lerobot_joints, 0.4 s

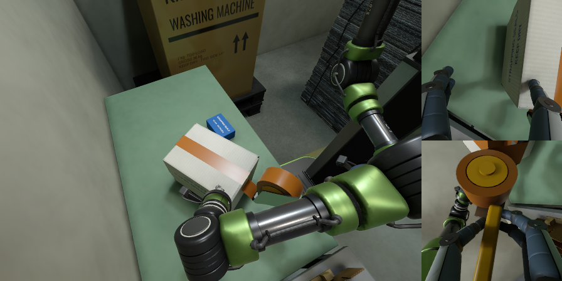R joints -72 6 84 -109 -89 -69, 444 143 1088, 95 -5 -32, -28 37 -89, 17, tips 0 -15 145, 12 22 147, -12 16 146. L joints -6 48 37 41 -106 39, 697 46 1004, 16 -28 -95, -82 -57 4, 126, tips 0 75 146, 12 -74 147, -12 -73 147. Torso joints 759. Base. Camera 700 182 1553, -16 -53 -84, -93 36 -5
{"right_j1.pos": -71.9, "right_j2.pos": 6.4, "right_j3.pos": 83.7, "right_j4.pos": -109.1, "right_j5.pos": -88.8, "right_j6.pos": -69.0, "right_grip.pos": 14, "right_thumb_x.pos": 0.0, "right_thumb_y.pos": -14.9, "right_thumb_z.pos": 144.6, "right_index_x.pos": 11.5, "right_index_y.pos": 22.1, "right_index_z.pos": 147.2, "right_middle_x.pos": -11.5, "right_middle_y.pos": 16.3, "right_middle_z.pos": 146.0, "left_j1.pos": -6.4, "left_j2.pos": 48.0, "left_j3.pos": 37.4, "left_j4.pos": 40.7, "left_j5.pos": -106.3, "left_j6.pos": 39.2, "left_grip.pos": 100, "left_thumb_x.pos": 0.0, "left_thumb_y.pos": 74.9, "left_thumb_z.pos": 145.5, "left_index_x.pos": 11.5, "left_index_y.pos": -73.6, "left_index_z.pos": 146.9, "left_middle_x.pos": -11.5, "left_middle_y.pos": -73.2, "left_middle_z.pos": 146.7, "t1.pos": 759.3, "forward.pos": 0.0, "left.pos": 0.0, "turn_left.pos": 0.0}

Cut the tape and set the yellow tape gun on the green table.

{"right_j1.pos": -70.6, "right_j2.pos": 3.8, "right_j3.pos": 87.7, "right_j4.pos": -108.7, "right_j5.pos": -85.8, "right_j6.pos": -69.2, "right_grip.pos": 2, "right_thumb_x.pos": 0.0, "right_thumb_y.pos": 11.0, "right_thumb_z.pos": 130.6, "right_index_x.pos": 11.5, "right_index_y.pos": -5.4, "right_index_z.pos": 136.8, "right_middle_x.pos": -11.5, "right_middle_y.pos": -1.0, "right_middle_z.pos": 139.2, "left_j1.pos": -6.9, "left_j2.pos": 46.9, "left_j3.pos": 38.7, "left_j4.pos": 39.1, "left_j5.pos": -105.3, "left_j6.pos": 38.9, "left_grip.pos": 92, "left_thumb_x.pos": 0.0, "left_thumb_y.pos": 65.9, "left_thumb_z.pos": 148.5, "left_index_x.pos": 11.5, "left_index_y.pos": -73.6, "left_index_z.pos": 147.0, "left_middle_x.pos": -11.5, "left_middle_y.pos": -73.3, "left_middle_z.pos": 146.7, "t1.pos": 759.0, "forward.pos": 0.1, "left.pos": 0.2, "turn_left.pos": 0.0}
